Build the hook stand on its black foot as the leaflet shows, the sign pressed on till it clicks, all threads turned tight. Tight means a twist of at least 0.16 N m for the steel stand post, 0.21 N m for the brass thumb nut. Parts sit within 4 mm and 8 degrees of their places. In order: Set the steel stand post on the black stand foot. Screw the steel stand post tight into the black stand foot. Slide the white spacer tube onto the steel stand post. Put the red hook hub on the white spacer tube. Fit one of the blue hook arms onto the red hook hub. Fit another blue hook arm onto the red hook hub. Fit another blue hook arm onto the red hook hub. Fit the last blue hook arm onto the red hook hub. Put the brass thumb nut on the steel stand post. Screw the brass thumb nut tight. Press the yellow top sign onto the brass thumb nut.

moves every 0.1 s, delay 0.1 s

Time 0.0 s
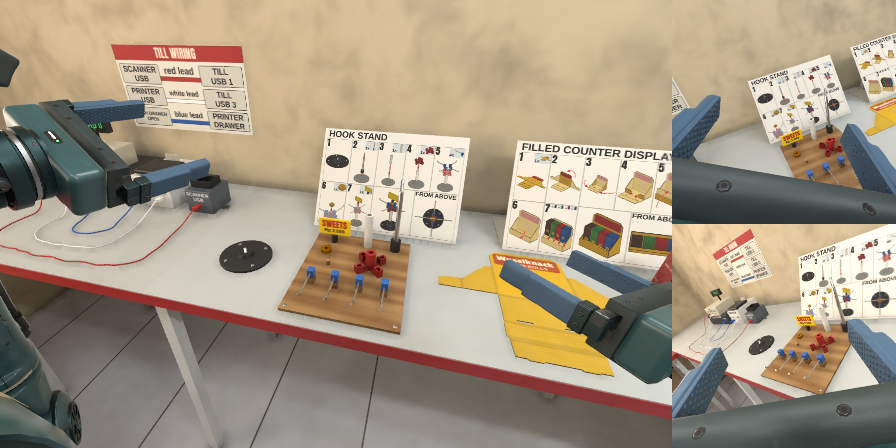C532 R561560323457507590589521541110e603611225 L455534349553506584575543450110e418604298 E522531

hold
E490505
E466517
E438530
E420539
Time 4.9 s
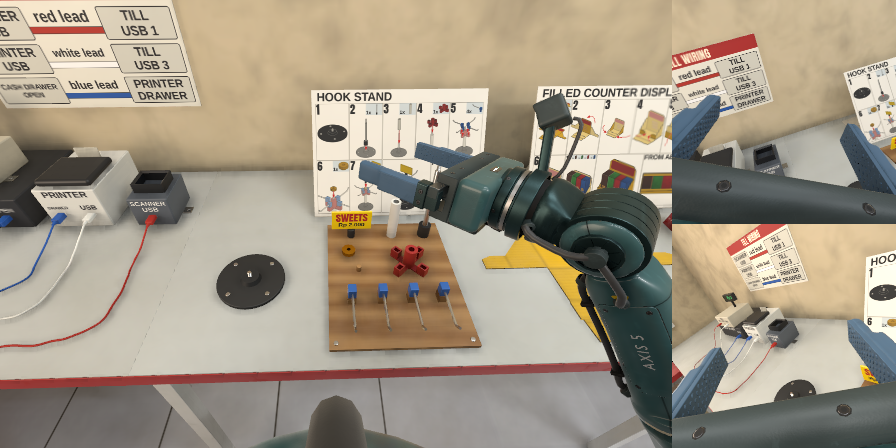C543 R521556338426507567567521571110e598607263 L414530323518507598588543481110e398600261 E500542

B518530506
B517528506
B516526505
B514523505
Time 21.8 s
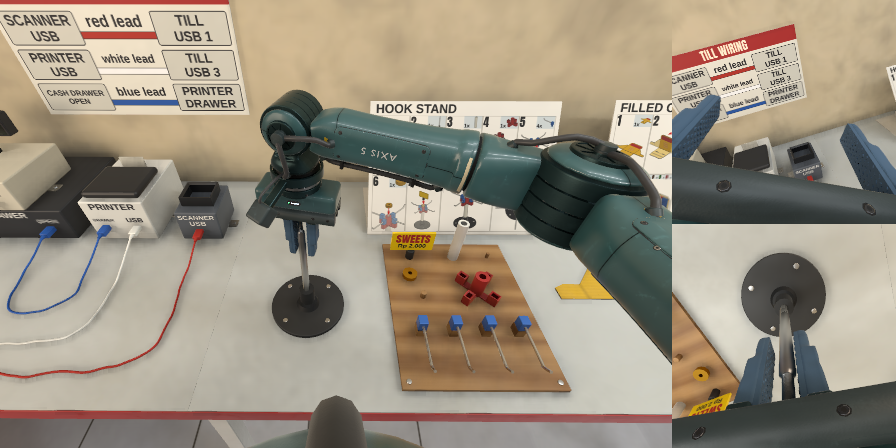C543 R490601342497600500400497501019e560551312 L414530323518506598588543481110e398600261 E500542

R500500500500476500500
hold
hold
R500500500500500500481
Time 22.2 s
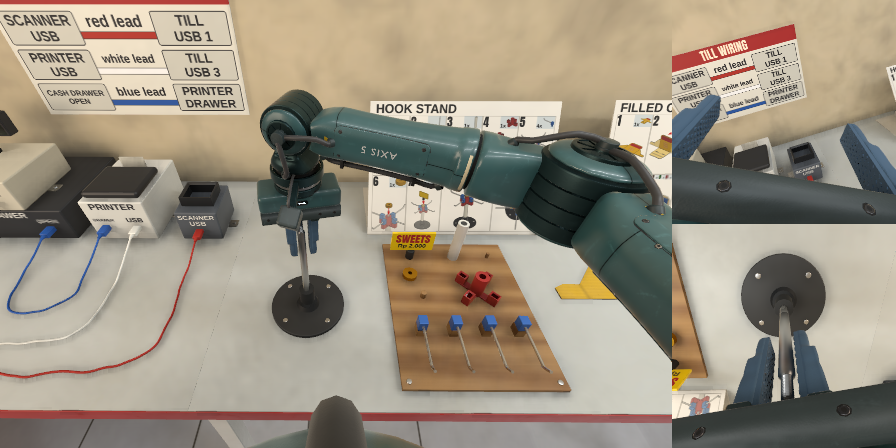C543 R490601342497600500402497480019e560551312 L414530323518506598588543481110e398600261 E500542

hold
hold
hold
R501500500500509501500
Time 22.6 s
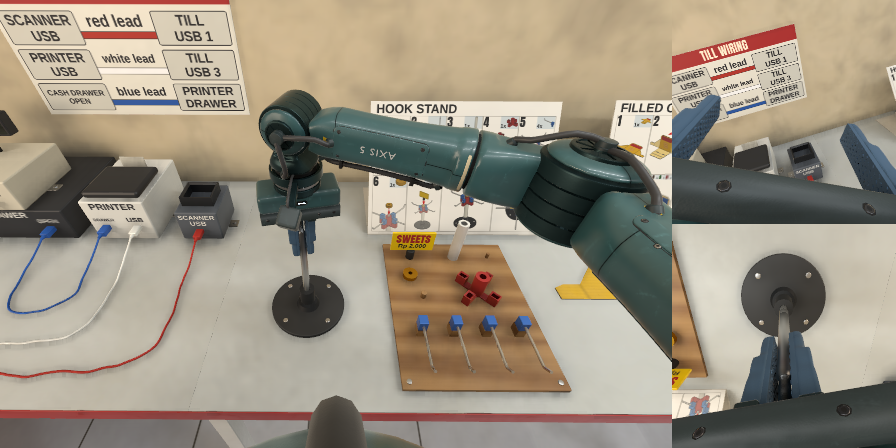C543 R490601342498600500402498479011e560551312 L414530323518506598588543481110e398600261 E500542

R501500500500529501500
R501500500499546501500
R501500500499552501500
R501500500499554501500
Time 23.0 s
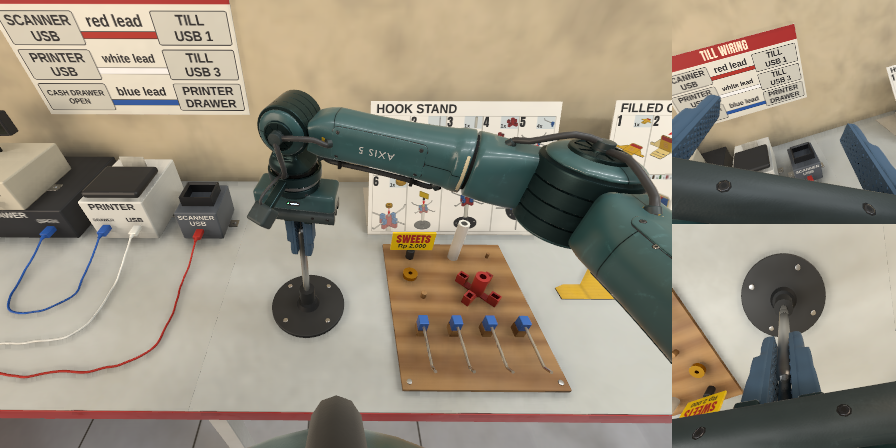C543 R490601342498600500406498535011e560551312 L414530323518506598588543481110e398600261 E500542

R502500500499554502500e502506500
R502500500499554502500
R502500500499555502500
R502500500500555502500
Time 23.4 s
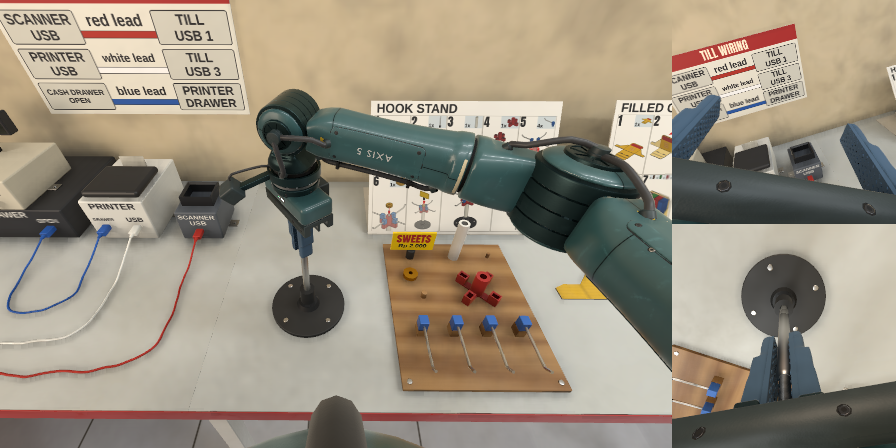C543 R490601342499600499459500591011e559553312 L414530323518506598588543481110e398600261 E500542

R502500500500554502500
R503500499500554502500
R503500499500554501500
R503500499500554501500
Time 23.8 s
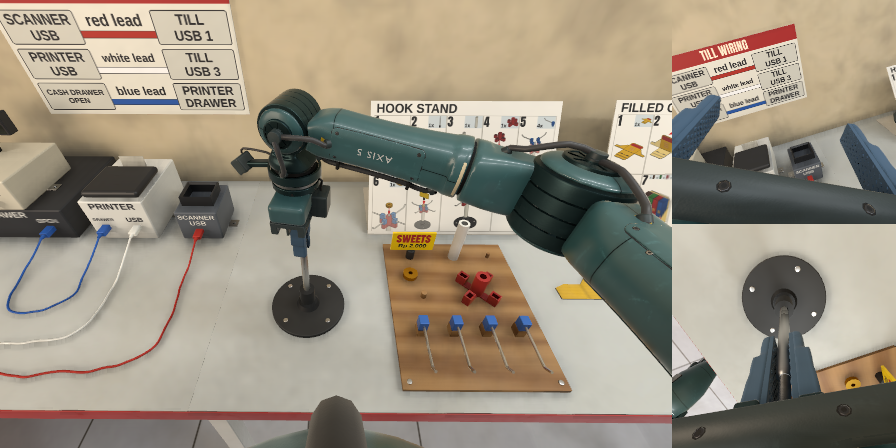C543 R490601342498600500537501593011e559554312 L414530323518507598588543481110e398600260 E500542

R503500498500554501500
R502500498500554501500e501509499
R502500498499554501500
R502500498499554501500
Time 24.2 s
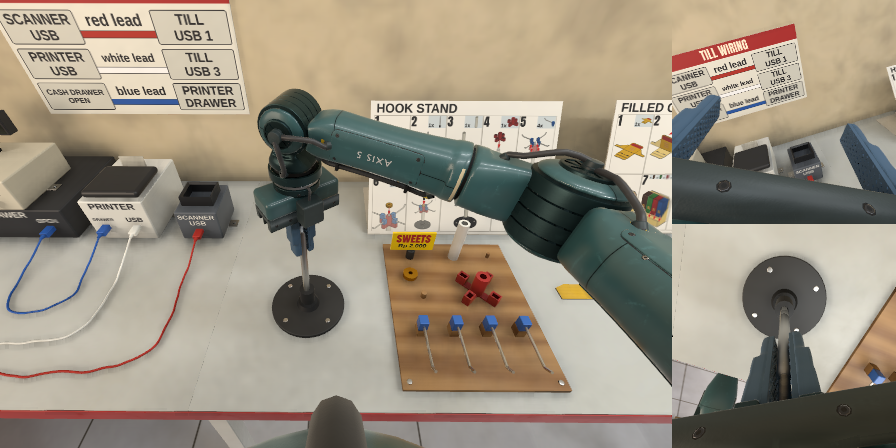C543 R490601342498600500592502539011e559556311 L414530323518507598588543481110e398600260 E500542

R502500497499555501500
R501500497499554502500
R501500497499554502500
R501500497499554502500
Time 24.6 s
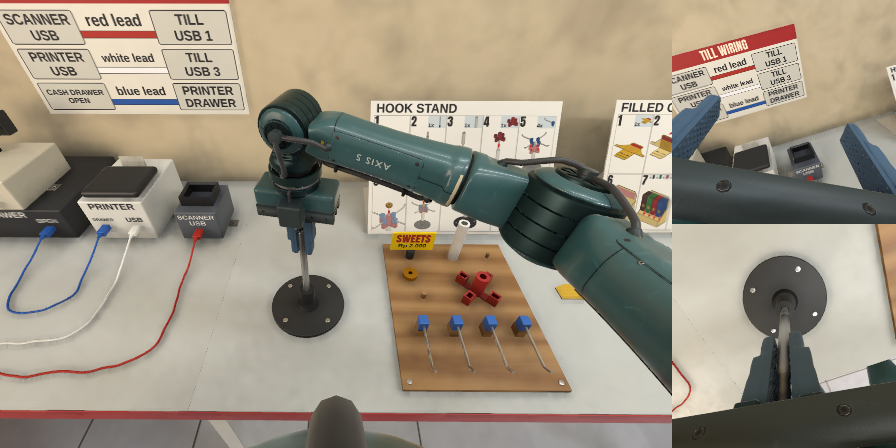C543 R490601342498600500596501471011e559558311 L414530323518507598588543481110e398600260 E500542

R500500497499554502500
R500500497499554502500
R500500498500554502500
R499500498500545502500
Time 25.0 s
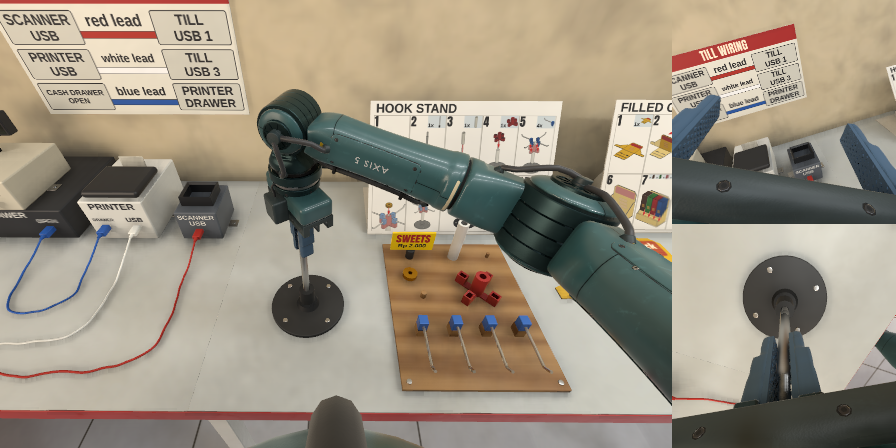C543 R490602342499600500537500407011e558560311 L414530323518507598588543481110e398600260 E500542

R499499498500525502500
hold
hold
R500500500500500500500
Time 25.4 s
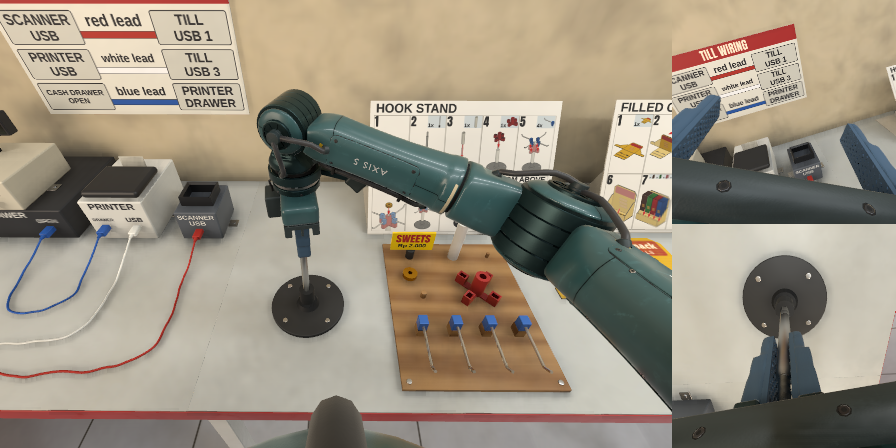C543 R490602342499600499516499401011e557561310 L414530323518507598588543481110e398600260 E500542

hold
hold
hold
R500500499500500500510
R500500499500500500508
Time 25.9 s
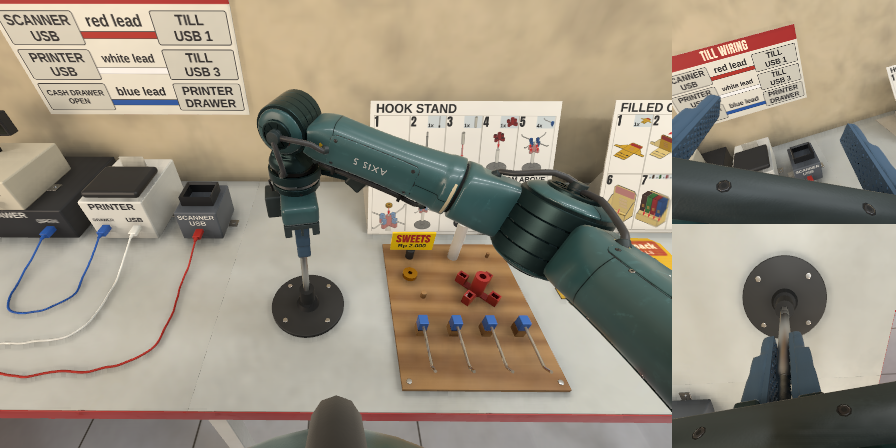C543 R490602342499600499516499401012e557561310 L414530323518506598588544481110e398600261 E500542

hold
hold
hold
R500500500501487502500
R499500500501466502500
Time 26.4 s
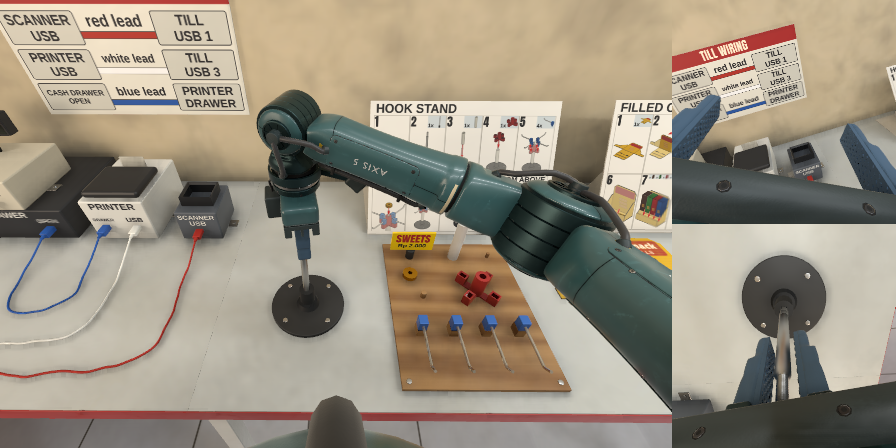C543 R490602342499600499518500402019e558561311 L414530323518506598588543481110e398600261 E500542

R500500500500452501500
R500499500500447499500
R500500500501447499500
R499500500501447500500
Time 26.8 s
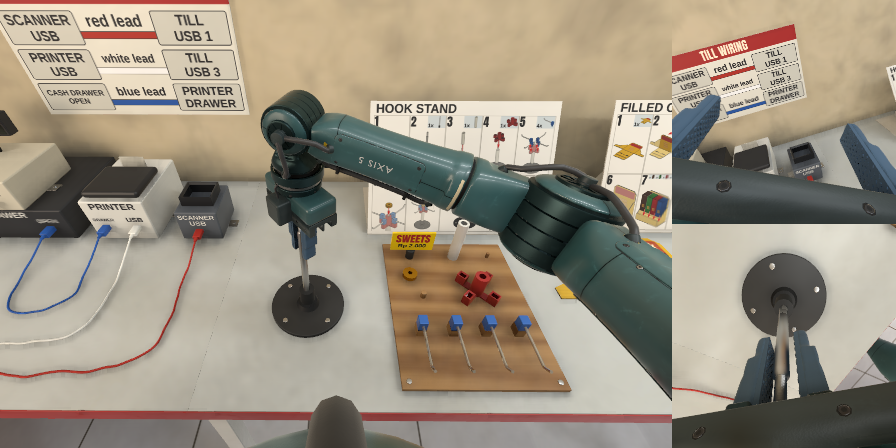C543 R490601342498600499577501436019e559558311 L414530323518506598588543481110e398600261 E500542

R500500499500447500500
R500500500501448500500
R500500500501447500500
R500500500501447499500
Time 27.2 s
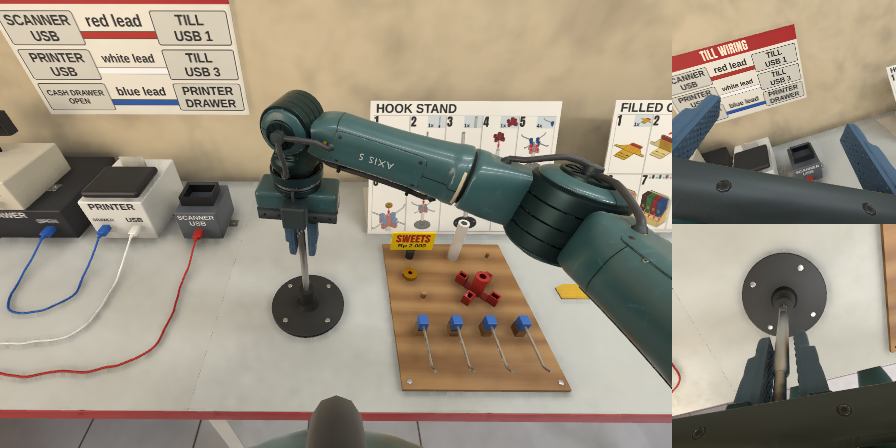C543 R490602342497600500600503509019e560556311 L414530323518506598588543481110e398600261 E500542

R500500500501447499500e500499500
R500500500500448500500
R500500500500447500500
R501500501501448500500
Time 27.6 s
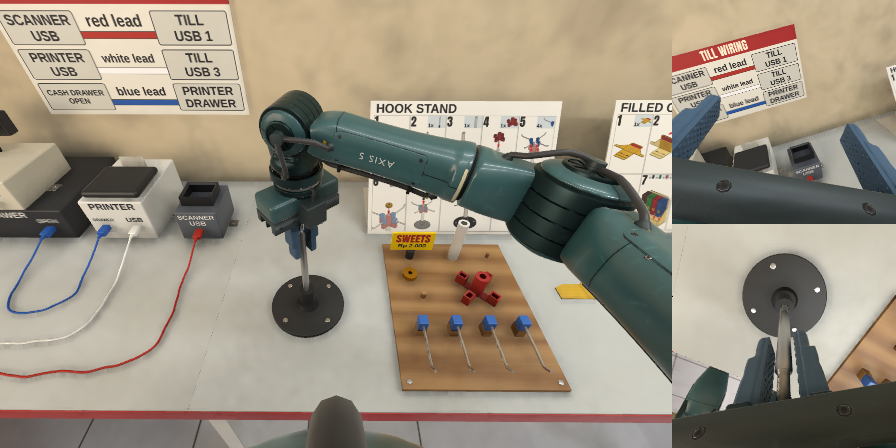C543 R490601342497600499564502577019e560555312 L414530323518506598588543481110e398600261 E500542

R500500500501447500500
R500500500501447499500
R500500500501448499500
R500500500500448500500
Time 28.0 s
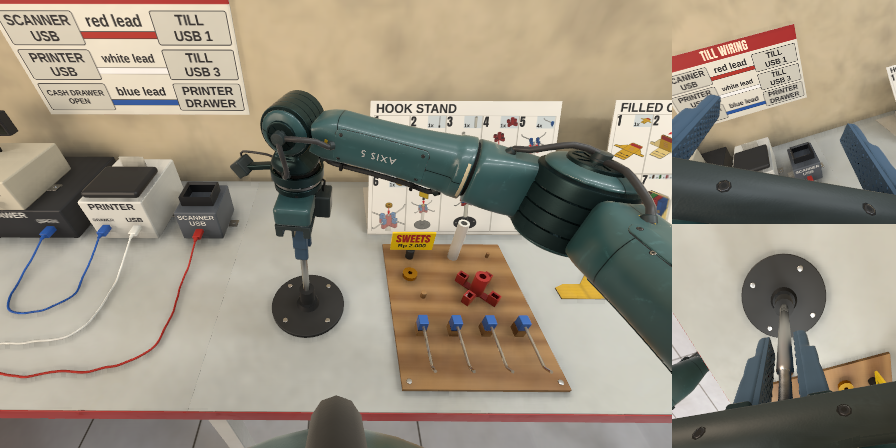C543 R490602342497600500500500600019e560553312 L414530323518506598588544481110e398600261 E500542

R500500500500448500500
R500500500501448499500
R500500500501447499500
R500500500500447500500e500501500
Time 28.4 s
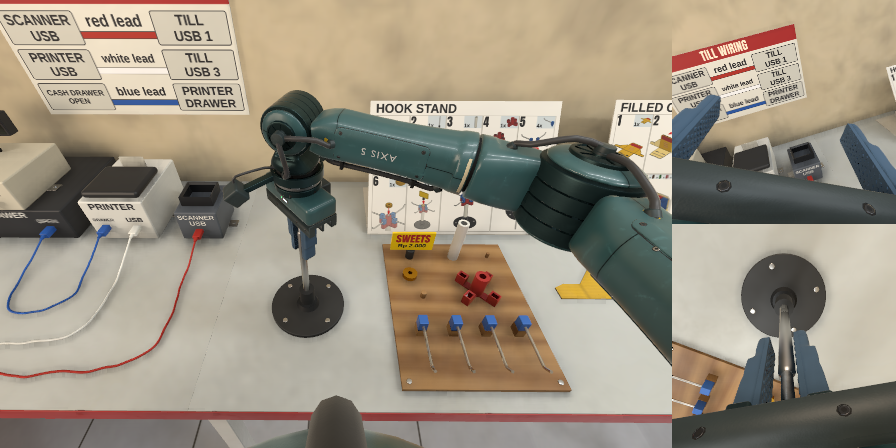C543 R490602342498600500423498564019e560551312 L414530323518506598588543481110e398600261 E500542

R500500500500448500500
R500500500501448500500
R500500500501447499500
R500500500501447499500
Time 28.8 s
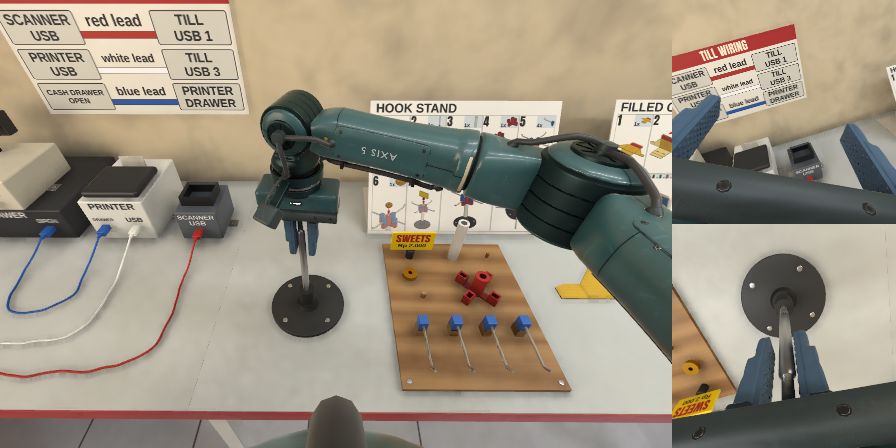C543 R490601342497600500400497491019e561551312 L414530323518506598588543481110e398600261 E500542

R500500500500447500500
R500500500500448500500
R500500500501461500500
R500500500501482500500
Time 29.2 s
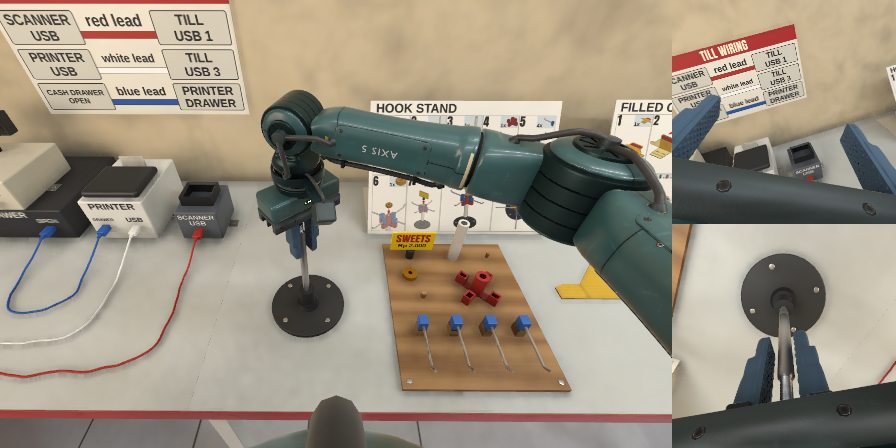C543 R490601342497600499434498425019e561550312 L414530323518506598588544481110e398600261 E500542

hold
R500500500500500499481
hold
R500500500500500500500
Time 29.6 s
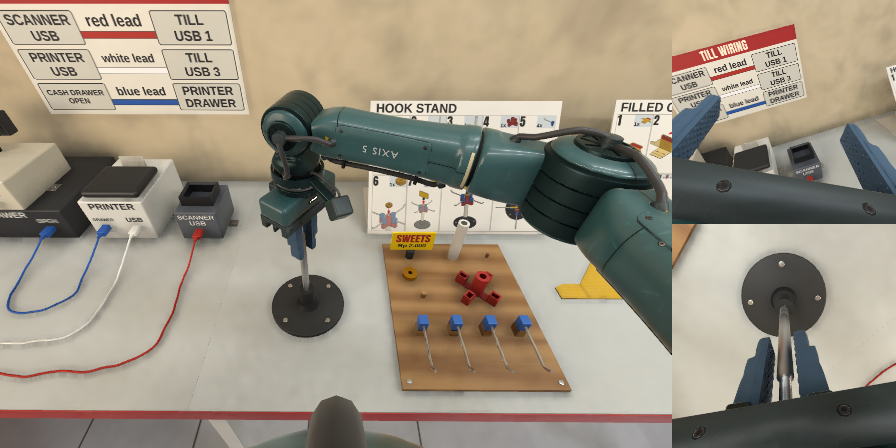C543 R490601342498600500441499419014e560550312 L414530323518506598588544481110e398600261 E500542

hold
hold
R500500500500514500500
R500500500499537501500
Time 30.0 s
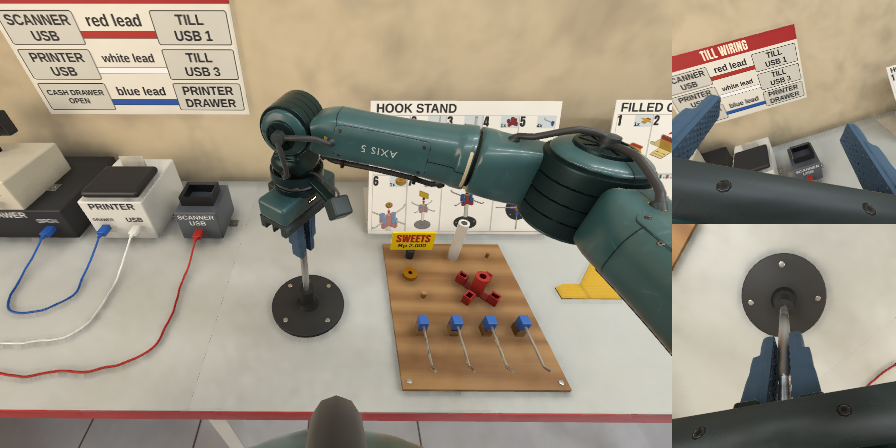C543 R490601342498600500441498419011e560550312 L414530323518506598588543481110e398600261 E500542

R500500500499552501500
R500500500499555501500
R500500500499555501500
R501500500499556501500e502507499
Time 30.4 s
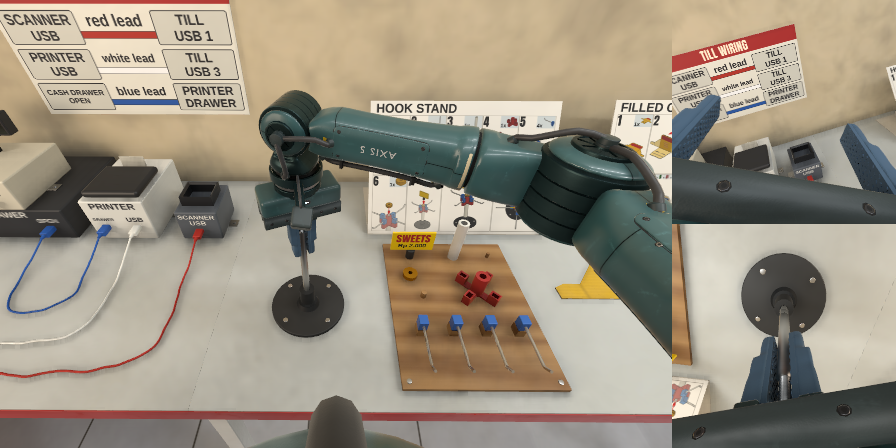C543 R490601342498600500404498472011e560550312 L414530323518506598588543481110e398600261 E500542

R501500500499556502500
R501500500499556502500
R502500500499557502500
R502500500499556502500
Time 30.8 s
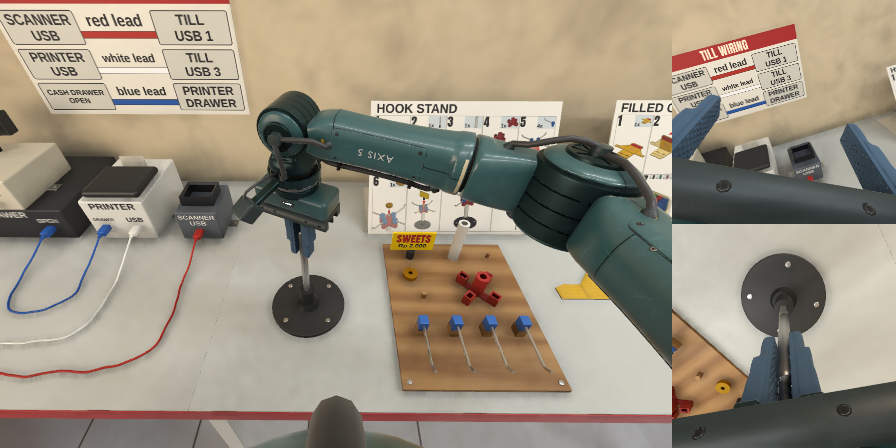C543 R490602342499600500421499561011e560552312 L414530323518506598588543481110e398600261 E500542

R502500500499556502500
R503500500500556502500
R503500500500556502500
R503500499500556502500
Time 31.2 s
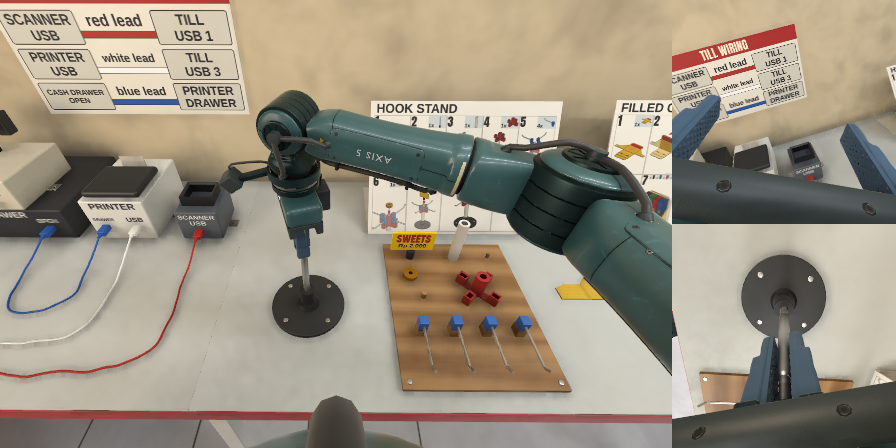C543 R490602342498600499491500600011e559554312 L414530323518507598588543481110e399600260 E500542

R503500499500556501500
R503500498500555501500
R503500498499556501500
R503500498499556501500
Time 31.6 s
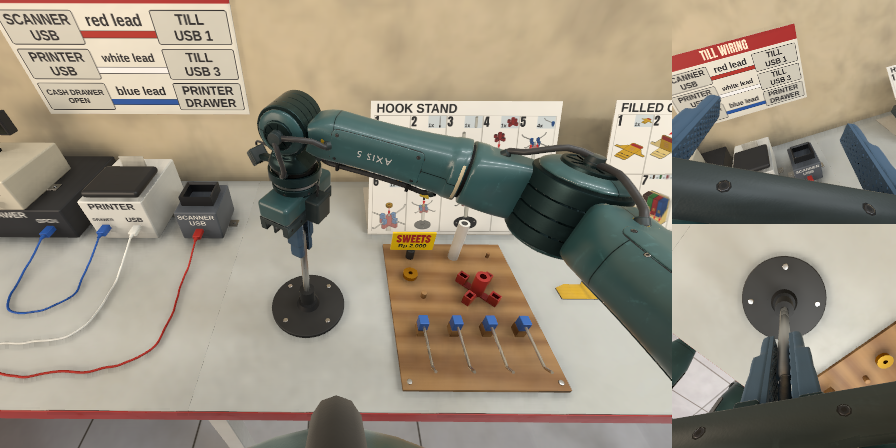C543 R490602342498600500567502574011e559555311 L414530323518507598588543481110e398600260 E500542

R503500497499555501500
R502500497499556501500
R502500497499556501500
R501499497499556501500
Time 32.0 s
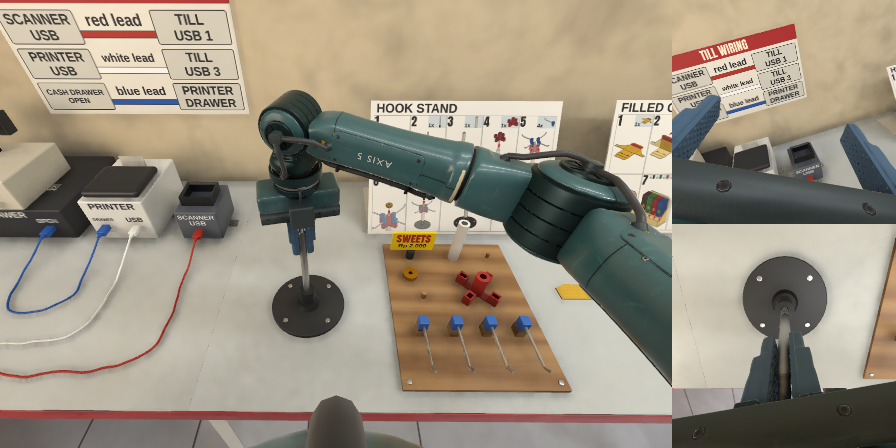C543 R490602342498600500600502500011e559557311 L414530323518507598588543481110e398600260 E500542

R501499497499556502500
R500499497499556502500
R500499497499540502500e502509498
R500499497499519502500
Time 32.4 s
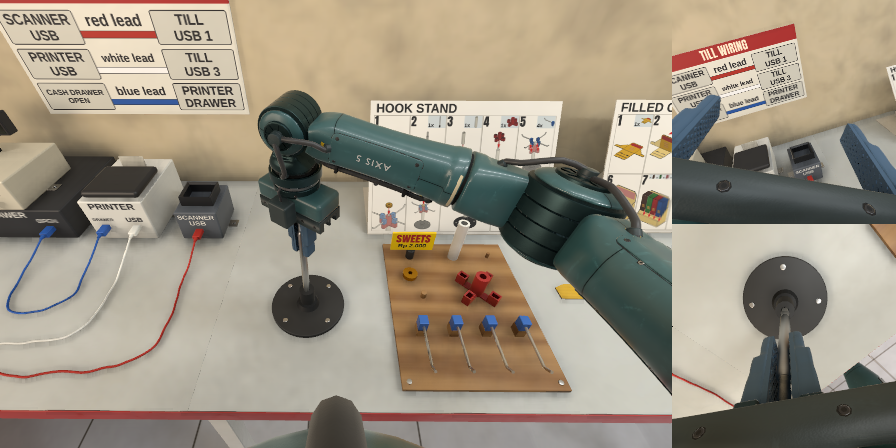C543 R490602342499600500569501428011e558559311 L414530323518507598588543481110e398600260 E500542

hold
hold
R500500499500500500500
hold
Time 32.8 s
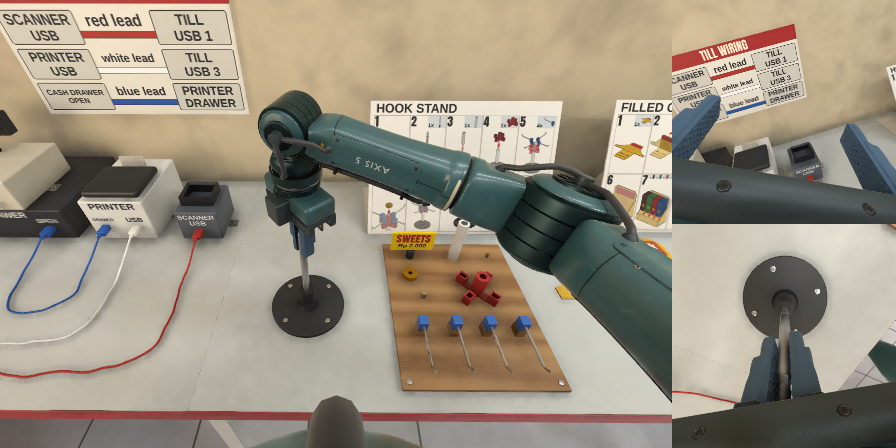C543 R490602342499600500562501422011e558559311 L414530323518507598588543481110e398600260 E500542

hold
hold
R500500500500500500500
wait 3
R500500500500500500510
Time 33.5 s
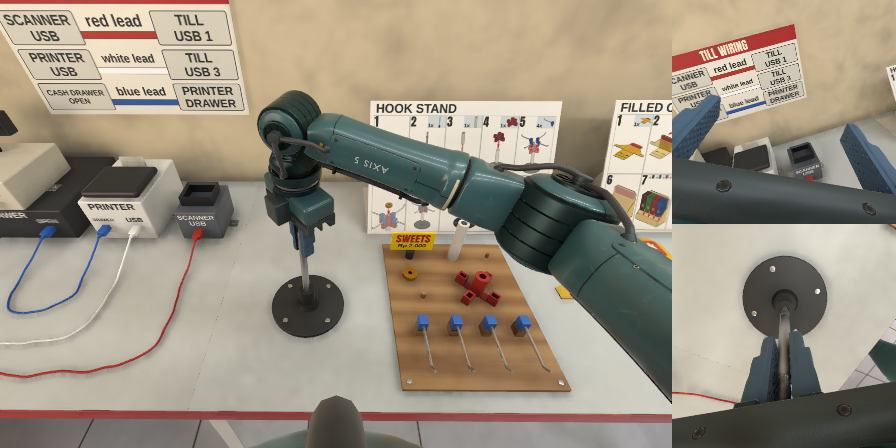C543 R490602343499600500562500421011e558559311 L414530323518506598588543481110e398600261 E500542

R500500500500500500508
hold
hold
R500500500500499500500
R500500499500483502500
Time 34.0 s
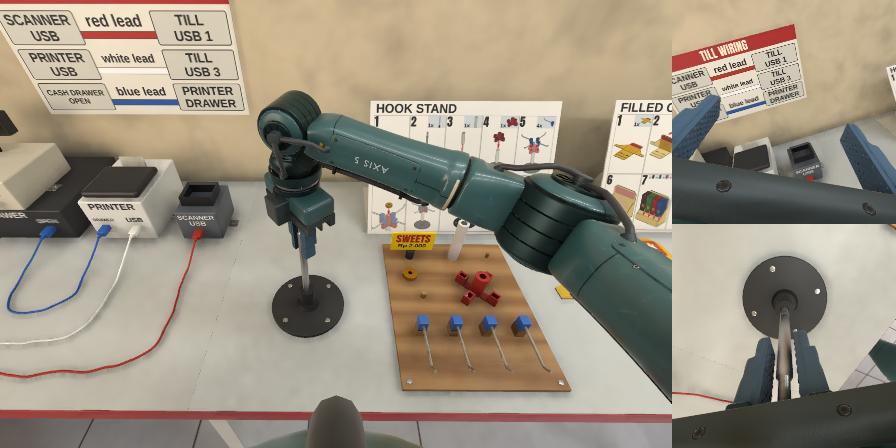C543 R490602343499600500562500421019e558559311 L414530323518506598588543481110e398600261 E500542

R499499498500462502500
R500499499501450500500
R500500499501447499500
R500500499500447500500
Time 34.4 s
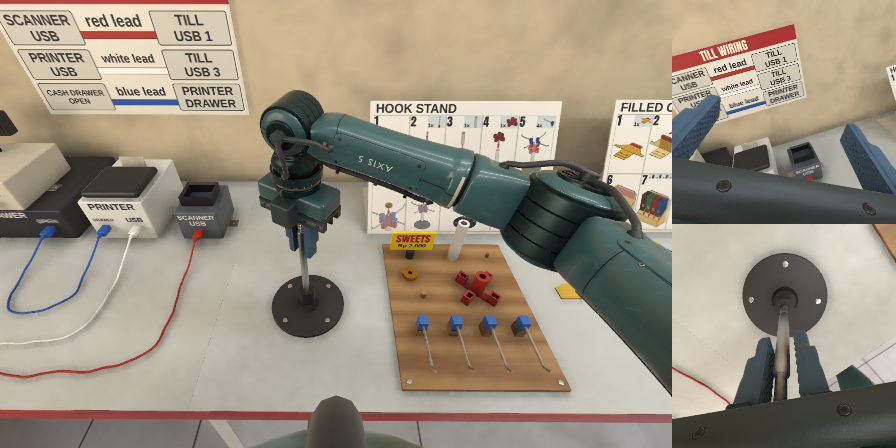C543 R490602342497600500590502457019e559558311 L414530323518506598588544481110e398600261 E500542

R500500500500448500500
R500500500501448500500
R500500500501447500500
R500500500501447499500
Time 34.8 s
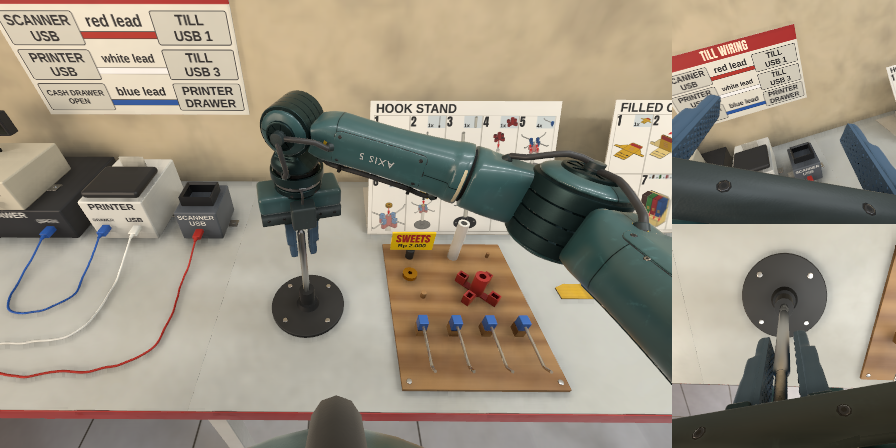C543 R490602342497600500590503543019e560555312 L414530323518506598588543481110e398600261 E500542

R500500501501448499500
R500500500500448500500e500500500
R500500500500448500500
R501501500501447500500
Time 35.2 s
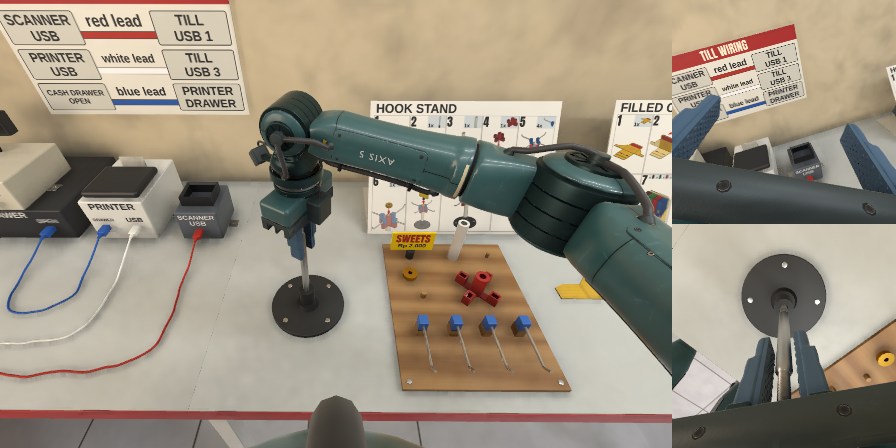C543 R490602342497600499534502594019e560554312 L414530323518506598588543481110e398600261 E500542

R500500500501447500500
R500500500501447499500
R500500500501447499500
R500500500500448500500
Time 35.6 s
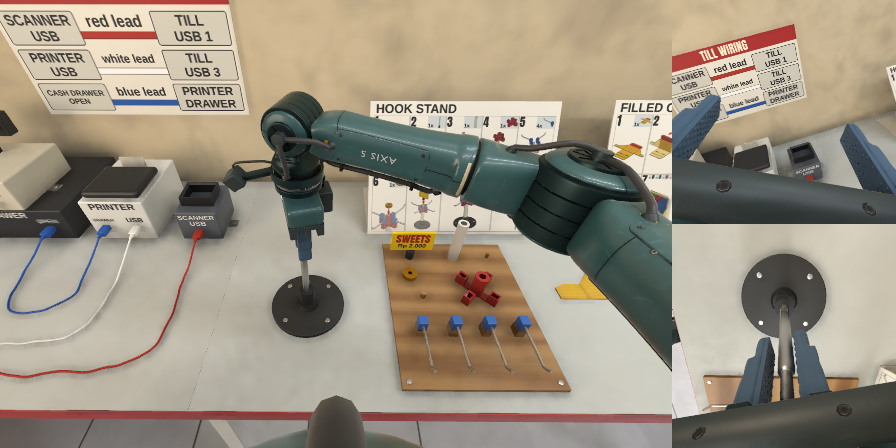C543 R490602342498600500457499590019e560553312 L414530323518506598588543481110e398600261 E500542

R500500500500447500500
R500500500501447500500
R500500500501447499500
R500500500501447499500
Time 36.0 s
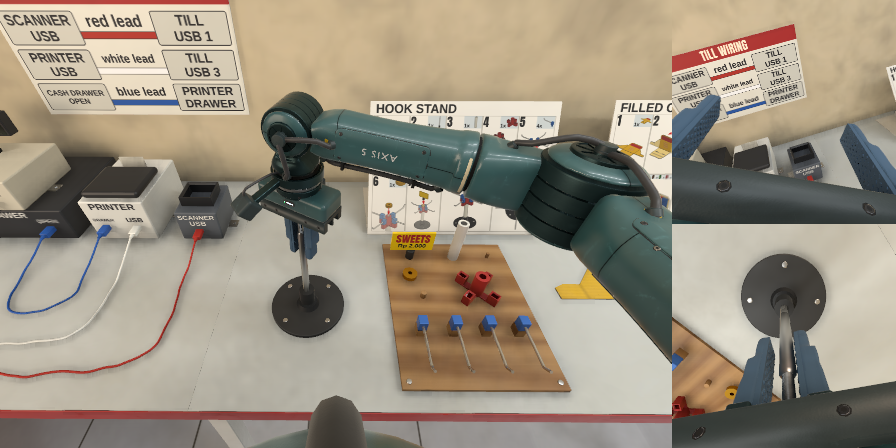C543 R490602342497600500410497543019e561552312 L414530323518506598588543481110e398600261 E500542

R500500500500447499500e498501500
R500500500500448500500
R500500500500449500500
R500500500501463500500
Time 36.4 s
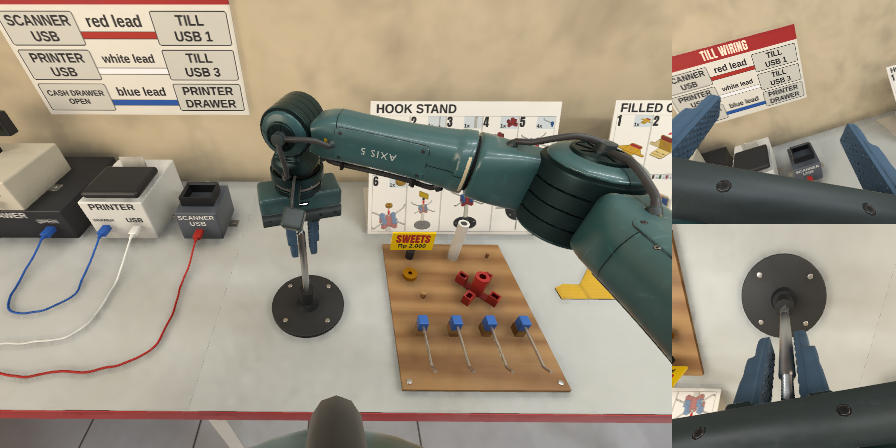C543 R490602342497600499410497457019e561551312 L414530323518506598588543481110e398600261 E500542

R500500500501484500500
R500500500
R500500500500500500481
hold
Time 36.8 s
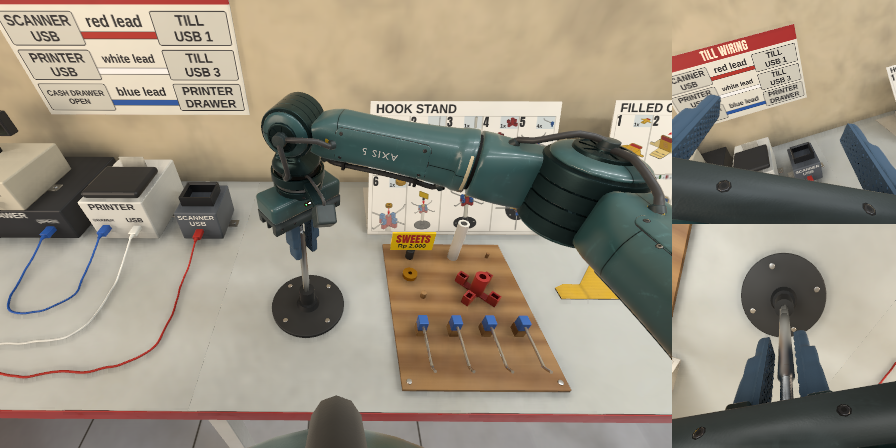C543 R490602342497600500422498437019e561551312 L414530323518506598588543481110e398600261 E500542

hold
hold
R500500500500501500500
R500500500499516500500
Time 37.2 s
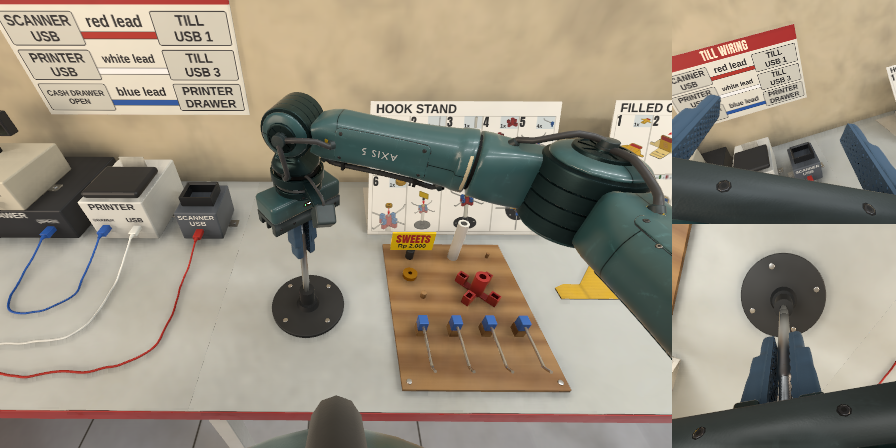C543 R490602342497600500422498437011e561551312 L414530323518506598588543481110e398600261 E500542

R500500500499538500500
R500500500499551500500
R501500500499553501500
R501500501499554501500
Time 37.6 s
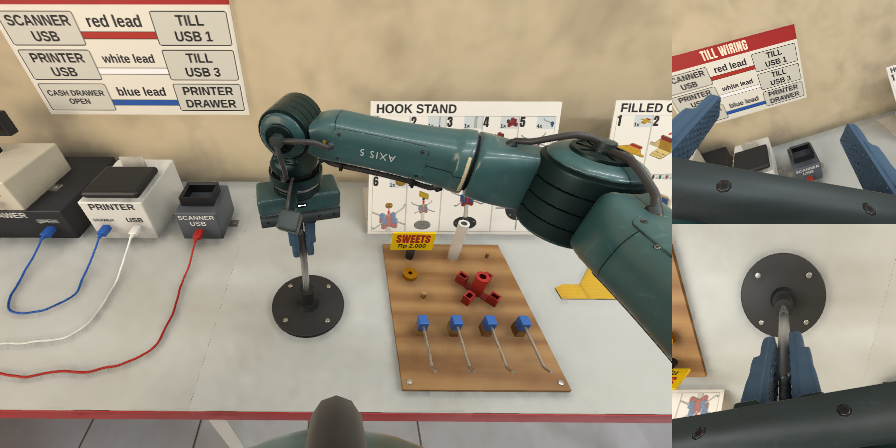C543 R490602342498600501400498497011e560551312 L414530323518506598588543481110e398600261 E500542

R501500501498555501500
R501500501499555502500
R502500500499554502500
R502500500499554502500
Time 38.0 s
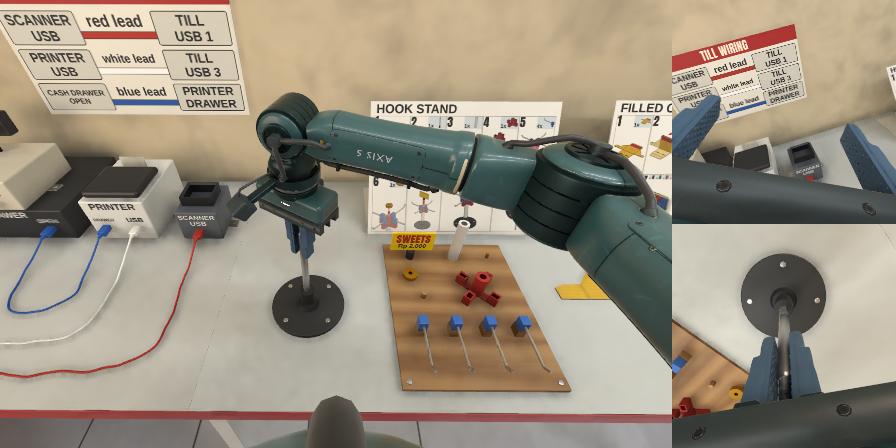C543 R490602342499600500429499570011e560552312 L414530323518506598588543481110e399600261 E500542

R502500500499554502500
R503500500500554502500
R503500500500554502500
R503500499500555502500
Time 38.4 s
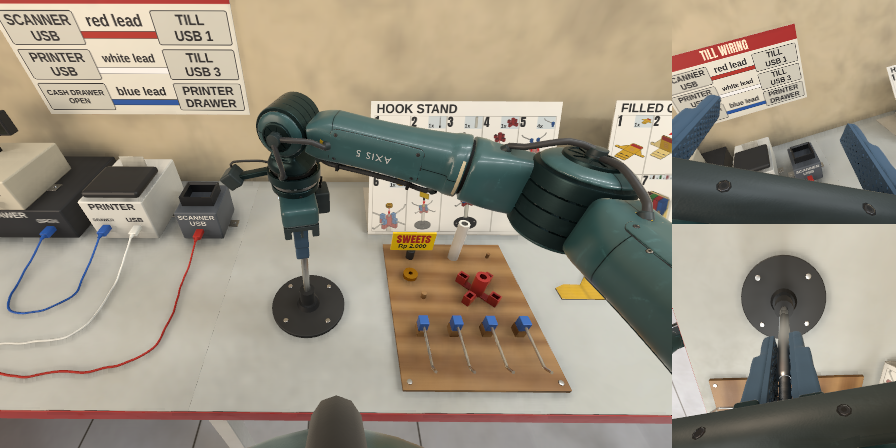C543 R489602342498600499501501600011e559553312 L414530323518507598588543481110e399600260 E500542

R503500499500555501500e503508499
R503499498500554501500
R503499498500554501500
R503499498499553501500
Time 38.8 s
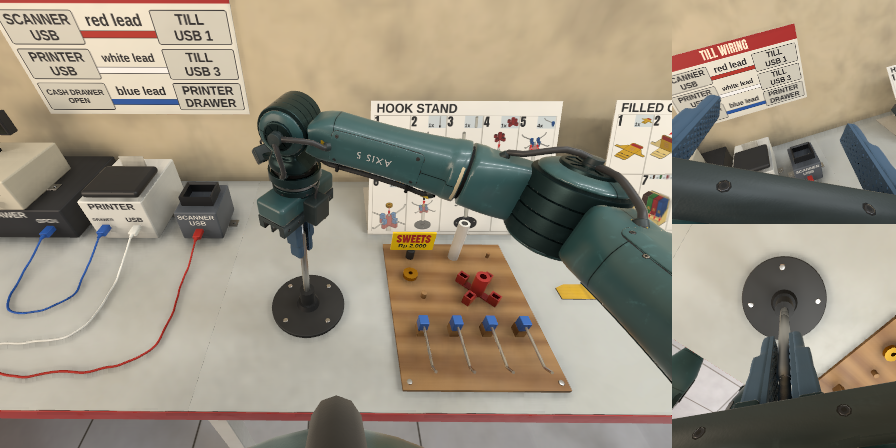C543 R490602342498600500573502569011e559555311 L414530323518507598588543481110e399600260 E500542

R503499497499554501500
R502499497499554501500
R502499497499554501500
R501499497499553501500
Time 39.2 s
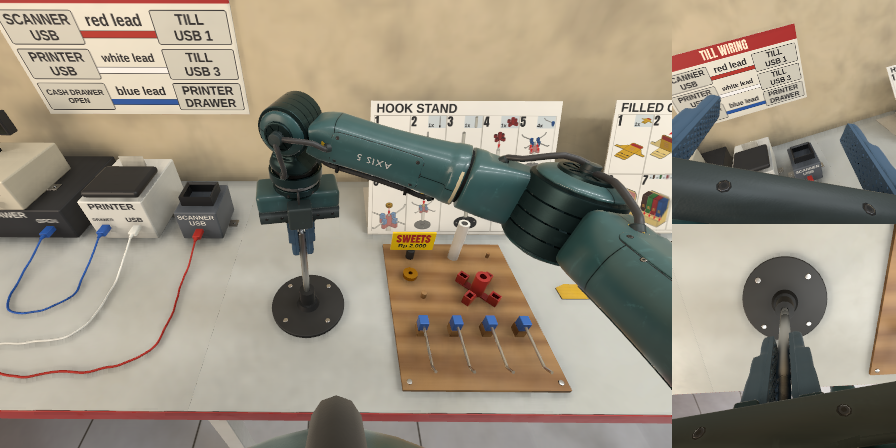C543 R490602343498600500600502495011e559557311 L414530323518507598588543481110e398600260 E500542

R501499497499553502500
R500499497499554502500
R500499497499554502500
R500499497499553502500
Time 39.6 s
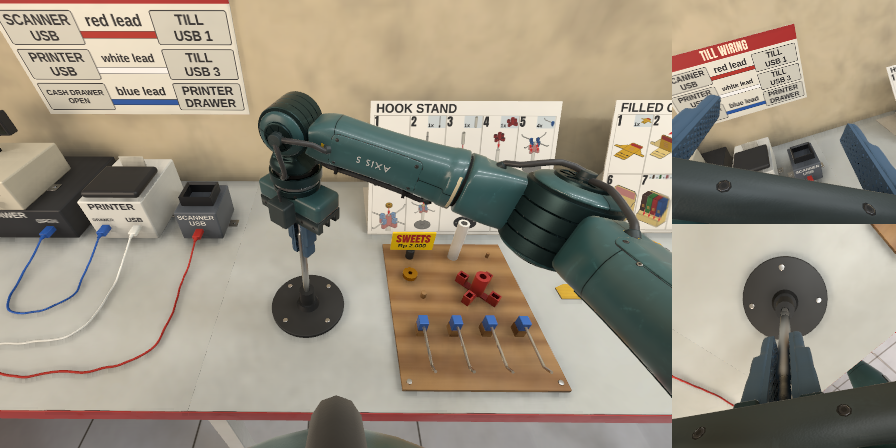C543 R490602342499600500566501425011e558559311 L414530323518507598588543481110e398600260 E500542

R499499497499553502500
R499499498500538502500
R499499498500516502500
hold
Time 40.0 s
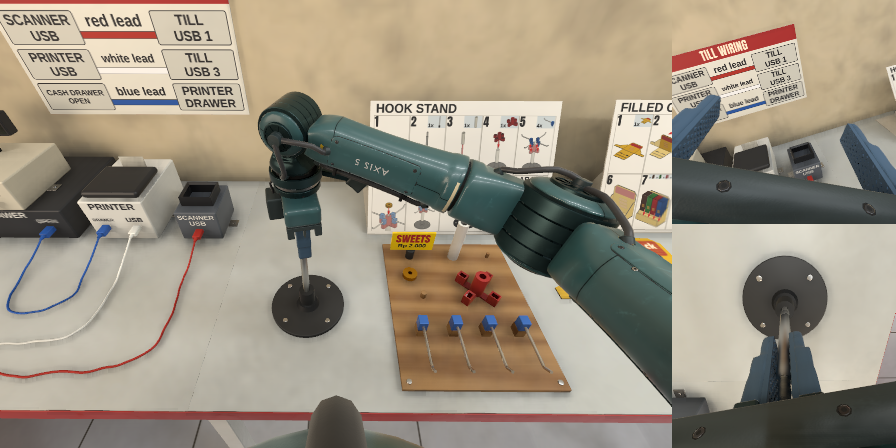C543 R490602342499600499517500402011e558560311 L414530323518507598588543481110e398600260 E500542

hold
R500500500500500500500
hold
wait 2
R500500499500500500510
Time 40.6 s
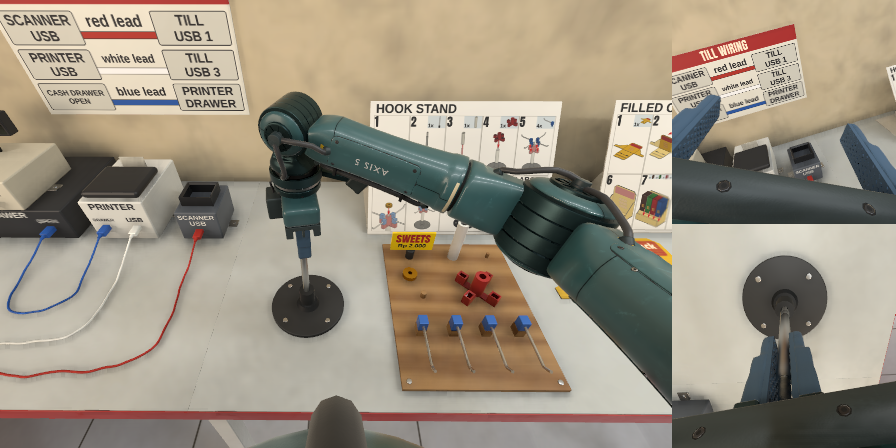C543 R490602342499600499517499401011e558560311 L414530323518506598588543481110e398600261 E500542

R500500499500500500508
R500500500
hold
R500500500500496501500
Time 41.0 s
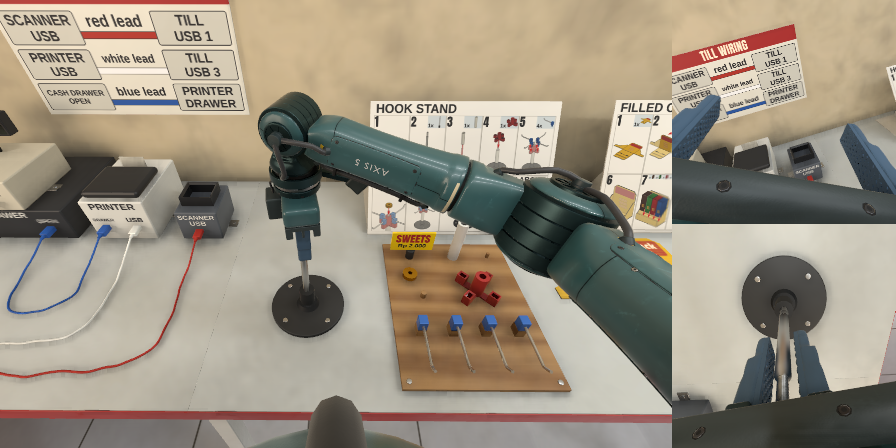C543 R490602342499600499517499401019e558560311 L414530323518506598588543481110e398600261 E500542

R499499500501477502500
R499499499501458501500
R499499499501449500500
R499500500500447500500
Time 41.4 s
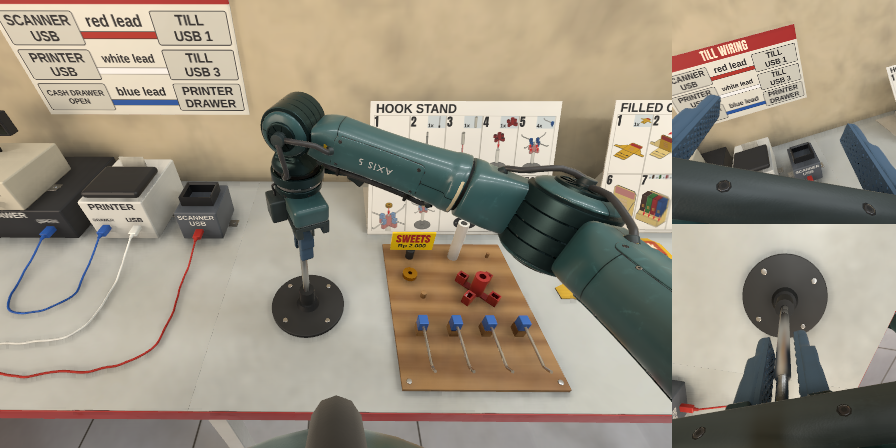C543 R490602342497600500555501417019e559559311 L414530323518506598588544481110e398600261 E500542

R500500500500448499500
R500500500501448499500
R500500500501447500500
R500500500501447500500
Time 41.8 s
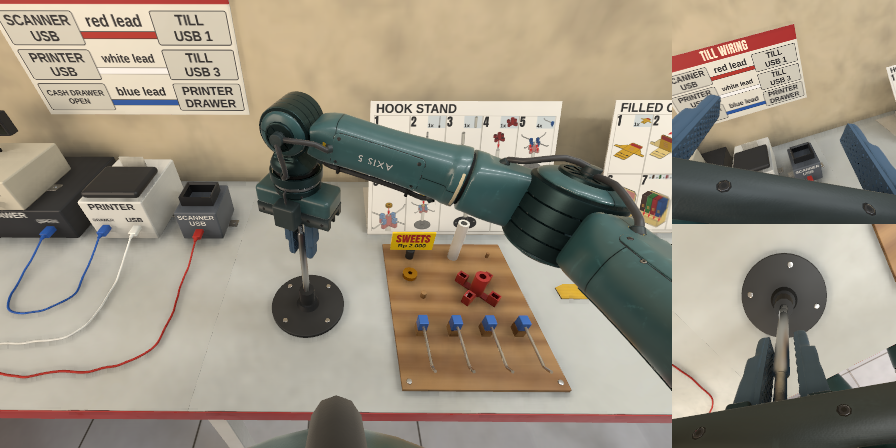C543 R490602342498600500598502480019e560556311 L414530323518506598588543481110e398600261 E500542

R501500500501448500500
R500500500500448499500
R500500500500447499500e499499500
R500500500501447500500
